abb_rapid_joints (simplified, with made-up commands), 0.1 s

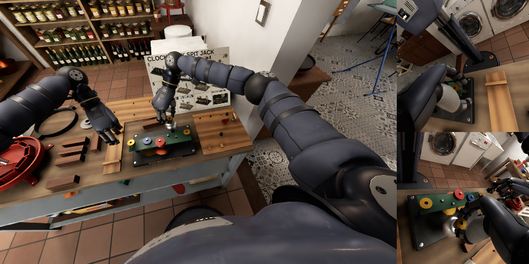R joints 80 15 -83 62 116 -86 -85, 537 -10 944, 0 0 -100, -65 76 0, 22, tips 16 28 124, 24 64 125, 7 65 124, -10 40 62, -21 39 56. L joints 79 38 -82 75 114 -108 -117, 495 220 952, 0 -1 -100, 93 37 -1, 34, tips 15 -22 124, 23 -71 126, 6 -71 125, -10 -40 66, -22 -40 59. Torso joints 701. Base. Camera 120 -19 1402, 55 -16 -82, -28 -96 0
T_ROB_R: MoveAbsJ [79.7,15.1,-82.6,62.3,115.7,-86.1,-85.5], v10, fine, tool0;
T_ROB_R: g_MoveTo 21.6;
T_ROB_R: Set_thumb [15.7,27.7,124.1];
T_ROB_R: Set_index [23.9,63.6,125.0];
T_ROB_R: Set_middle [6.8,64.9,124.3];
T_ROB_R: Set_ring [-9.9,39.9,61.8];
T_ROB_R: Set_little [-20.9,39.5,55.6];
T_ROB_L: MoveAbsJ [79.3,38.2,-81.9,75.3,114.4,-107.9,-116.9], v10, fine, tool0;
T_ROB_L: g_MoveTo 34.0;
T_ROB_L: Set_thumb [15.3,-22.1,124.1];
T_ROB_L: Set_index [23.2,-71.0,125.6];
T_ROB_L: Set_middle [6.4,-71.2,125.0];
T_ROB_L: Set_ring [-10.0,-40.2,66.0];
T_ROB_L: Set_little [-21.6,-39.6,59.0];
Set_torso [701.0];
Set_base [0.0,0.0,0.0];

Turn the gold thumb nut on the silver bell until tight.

T_ROB_R: MoveAbsJ [79.4,24.4,-84.4,77.8,110.7,-66.7,-57.4], v800, fine, tool0;
T_ROB_R: g_MoveTo 6.6;
T_ROB_R: Set_thumb [15.9,44.3,119.3];
T_ROB_R: Set_index [22.5,56.0,123.0];
T_ROB_R: Set_middle [6.4,58.1,122.1];
T_ROB_R: Set_ring [-9.9,39.9,58.8];
T_ROB_R: Set_little [-20.9,39.5,53.6];
T_ROB_L: MoveAbsJ [79.3,38.3,-81.9,75.2,114.4,-107.9,-117.1], v20, fine, tool0;
T_ROB_L: g_MoveTo 34.1;
T_ROB_L: Set_thumb [15.2,-22.1,124.1];
T_ROB_L: Set_index [23.1,-71.6,125.7];
T_ROB_L: Set_middle [6.4,-71.1,125.1];
T_ROB_L: Set_ring [-10.0,-40.2,65.6];
T_ROB_L: Set_little [-21.0,-39.6,58.5];
Set_base [0.1,0.0,0.0];
